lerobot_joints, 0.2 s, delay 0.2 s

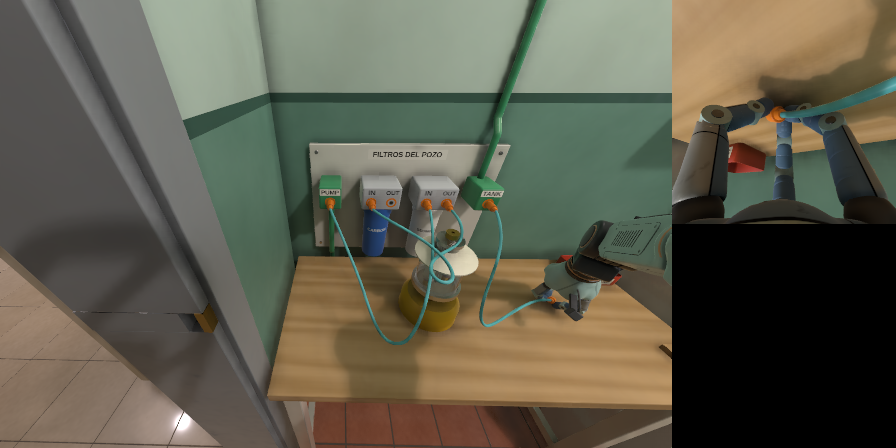R joints 35 19 90 10 40 -70, 512 -338 21, 26 -20 -94, 84 52 12, 10, tips 0 -21 145, 4 5 145, -9 6 147. Torso joints 21. Base. Camera 111 213 523, 82 3 -57, 4 -100 0
{"j1.pos": 35.2, "j2.pos": 19.4, "j3.pos": 89.7, "j4.pos": 10.2, "j5.pos": 40.4, "j6.pos": -70.2, "grip.pos": 7, "thumb_x.pos": 0.0, "thumb_y.pos": -20.9, "thumb_z.pos": 145.4, "index_x.pos": 4.4, "index_y.pos": 5.2, "index_z.pos": 144.6, "middle_x.pos": -9.5, "middle_y.pos": 5.9, "middle_z.pos": 146.8, "t1.pos": 21.2, "forward.pos": 0.0, "left.pos": 0.0, "turn_left.pos": 0.0}

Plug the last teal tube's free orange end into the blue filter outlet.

{"j1.pos": 34.6, "j2.pos": 11.3, "j3.pos": 93.8, "j4.pos": 8.1, "j5.pos": 36.5, "j6.pos": -76.0, "grip.pos": 0, "thumb_x.pos": 0.0, "thumb_y.pos": -8.9, "thumb_z.pos": 140.0, "index_x.pos": 0.1, "index_y.pos": -5.0, "index_z.pos": 140.1, "middle_x.pos": -5.1, "middle_y.pos": -3.4, "middle_z.pos": 143.0, "t1.pos": 21.2, "forward.pos": 0.1, "left.pos": 0.0, "turn_left.pos": 0.0}
